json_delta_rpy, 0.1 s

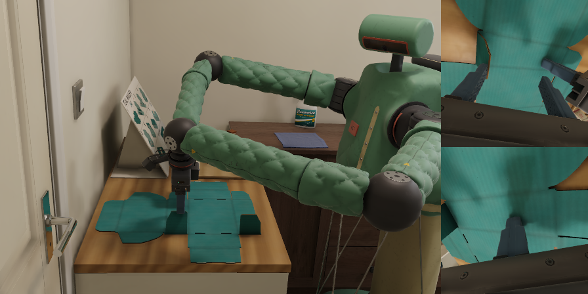R 779 86 15, 9 43 -90, -18 -88 -44, 0. L 802 192 86, -7 -31 -95, -19 -93 32, 79. Camera 1033 1338 647, -27 -90 -33, -96 27 4

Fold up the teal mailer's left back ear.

{"right": {"position": {"x": 0.7, "y": 0.7, "z": -0.8}}, "left": {"position": {"x": -1.4, "y": -7.5, "z": -8.2}, "grip": 0.73}}
